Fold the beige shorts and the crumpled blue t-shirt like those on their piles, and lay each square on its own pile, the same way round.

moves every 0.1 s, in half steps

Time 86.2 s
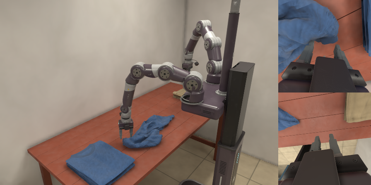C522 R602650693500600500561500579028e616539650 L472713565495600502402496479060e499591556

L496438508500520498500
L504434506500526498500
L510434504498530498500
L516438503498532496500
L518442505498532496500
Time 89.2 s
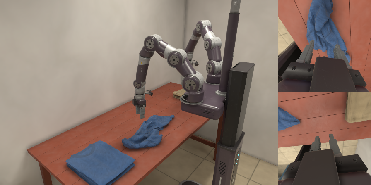C522 R601651691500600500561500579028e614539647 L497675569500600500462500593060e518553556

L494502488 B500546499
B500554499
B500558499
B500559499
B500555499
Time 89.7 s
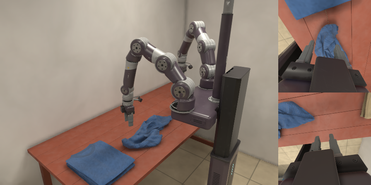C522 R582650666500600500561500579028e596539623 L478675544500600500463500593060e500553533

B500547500
B500537500
B500525500
B500510500
hold
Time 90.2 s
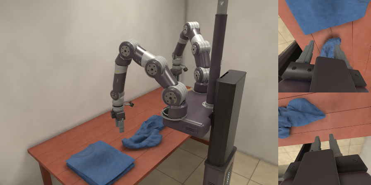C522 R571650651500600501561499579028e586540610 L467676530500600501463500593060e489552519

hold
hold
R498496494500500500500
hold
hold
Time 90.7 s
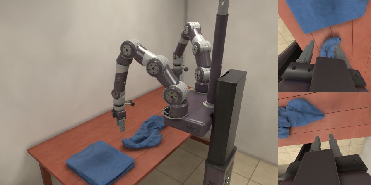C522 R572650653500600500561500579028e586539610 L468675531500600500463500593060e489553520

hold
hold
R491504484500496500522 L498498500500504500500
R479508467500490500500 L492498496500510500500
R464510447500482500500 L486496495500516500500
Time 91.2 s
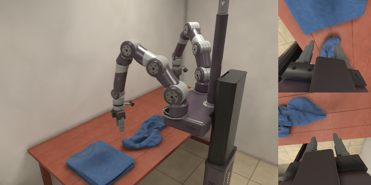C522 R570651650500600500558500581050e584539609 L467675531500600500466500594060e489553519

R453514434500478500500 L482496495500522500500
R449518430500476500500 L480496495500524500500
R451520430500476502500 L480496495500524500500
R451518430500476502500 L482496495500524500500
R451520430498474500500 L482496497500524500500
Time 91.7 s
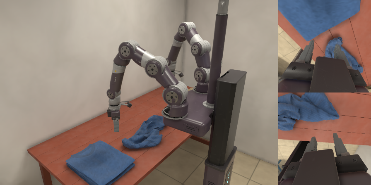C522 R555657632500600501539499592050e575539602 L461674530500600500488500599060e487553518

R451520430498474502500 L482496497500524500500
R451520432498474502500 L480496497502524500500
R449520432500474502500 L478494497502526500500
R449522432500472502500 L480494497500526502500
R451524432498472500500 L480496497500526502500
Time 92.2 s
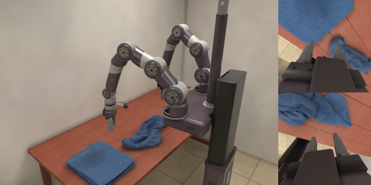C522 R541663613500600501514499599050e563542594 L455673530500600500513500599060e485554516

R451524434498472500500 L480496499500526500500
R451522436498474502500 L480494499500528500500
R453522436498474502500 L480494497500530500500
R455522438498476502500 L480494497500532500500
R458520442498478502500 L480494499500532502500
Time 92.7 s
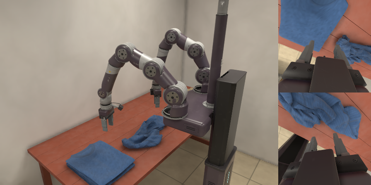C522 R527670595501600500489500599050e551547585 L449672529500600500540500592060e483556515

R458518444498478502500 L480492497500532502500
R460518448500478502500 L480492497500532500500
R460518448500478502500 L482494499500532500500
R460518448498480502500 L480494499500532500500
R462522450498480500500 L482492501500532500500
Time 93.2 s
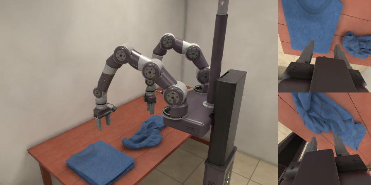C522 R515675580500600500469500595050e542553575 L443671528501600500567500575060e481558514

R462526452498478500500 L484494503500532502500
R464528453498478502500 L486496505500532502500
R468534455500480502500 L486496507500532500500
R470546459500482502500 L488496508500532500500
R472554463498486502500 L490498508500530500500
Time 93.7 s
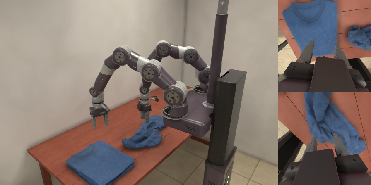C522 R505685568500600501451500587050e534564566 L438670530500600500586500550060e480560514

R479550471498490502500 L492498508500524500500
R485540481500492502500 L496496506500516500500
R494522492 L502498502500508502500
L504498502
hold
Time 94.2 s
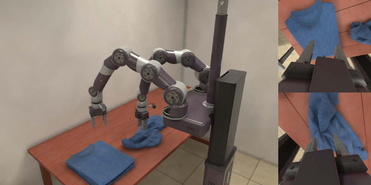C522 R501694563500600500446500584050e530572563 L436670531500600500592500538060e480560515

hold
R502498500
hold
hold
R504498502
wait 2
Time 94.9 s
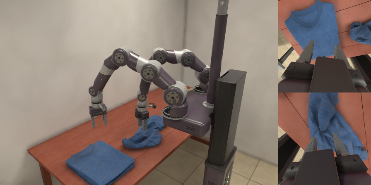C522 R501694563500600500446500584050e530572563 L436670531500600500592500538060e480560515

hold
R502510500
R502522500
R502536498 L502498500
R500546498498500500500
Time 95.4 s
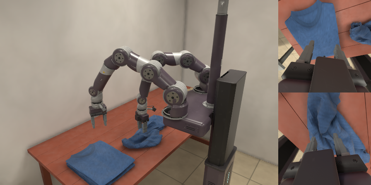C522 R501700563500600500446500584050e528577563 L436670531500600500592500538060e480560515

R500550498
R502548500500500500500
R504540500
R502526500
R502512500
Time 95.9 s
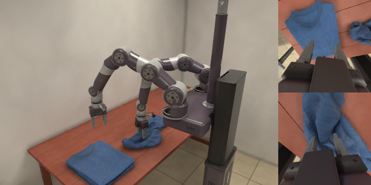C522 R501711563501600500446501584050e525588563 L436670531500600500592500538060e480560515

hold
R502498500
hold
R502498500500500500460
R502498500500500500460
R502498500500500500464
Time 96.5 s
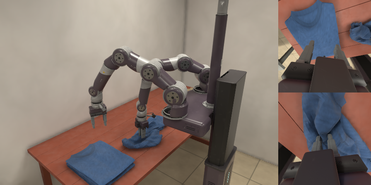C522 R501712563501600500446501584010e525588563 L436670531500600500592500538060e480560515

hold
hold
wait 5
R508486498500502502500 L506498504500504500490
R514470493500504502500 L508496508500508500500
R524456491500506500500 L515496513500514500500
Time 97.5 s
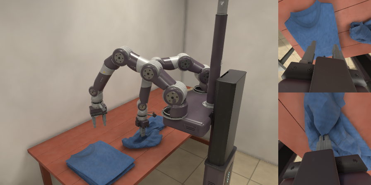C522 R502709562500600500448500585003e526585562 L437670532500600500594500535050e480560516

R530446489500510500500 L519496519500518500500
R537446486500510500500 L525498527502522500500
R546452488500510498500 L531498535502526500500
R554460494500512498500 L540502540500526500500
R560470499500510498500 L546506542500526500500
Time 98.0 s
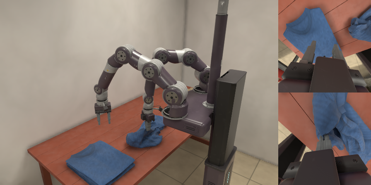C522 R512695559499600500456500590003e532571560 L444671540500600500599500514050e483559521

R562476505500508500500 L550508544500526500500
R560480509500508500500 L552510542500524500500
R557484514500508500500 L554512540500522500500
R553490518500508498500e499486512 L552512540502522500500e513502517
R547494522500508498500e493492518 L552514540502522500500
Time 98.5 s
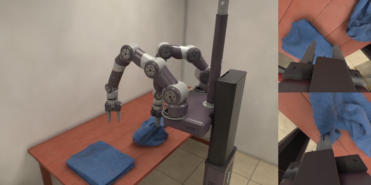C522 R528690562500600500463500593003e536564562 L458674552500600500600500491050e489559529

R539498526500506500500 L552516540500520500500
R537498528 L552518538500518500500
R537498528500502500500 L552518538500516500500
R535498529500504500500 L554520538502518500500
R535500529 L552522536502518500500
